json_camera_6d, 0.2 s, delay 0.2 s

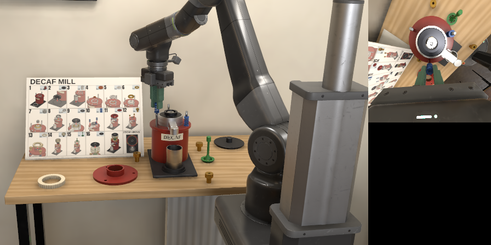R -93 -62 1548, -3 95 32, 76 23 -61, 17. Base. Camera 652, 3 -95 -32
{"arm": {"position": [-0.093, -0.062, 1.548], "rotation": [0.651, -0.221, 0.726, 0.758, 0.230, -0.610], "gripper": 0.017}, "base": [0.000, 0.000, 0.000]}

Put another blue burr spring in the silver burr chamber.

{"arm": {"position": [-0.093, -0.053, 1.551], "rotation": [0.651, -0.221, 0.726, 0.759, 0.230, -0.610], "gripper": 0.011}, "base": [0.000, 0.000, 0.000]}
